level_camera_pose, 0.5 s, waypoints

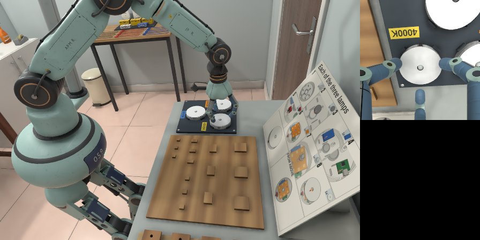R 75 562 735, -1 100 0, 70 1 72, 66, tips 0 -40 147, 35 22 147, -36 21 147. Base. Camera 617, -9 61 79, 99 14 0
R519640434499600500570501572066t500500500i500500500m500500500 B500500500

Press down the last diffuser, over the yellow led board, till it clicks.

R519620434499600500570501572104t500480500i517509499m484509499
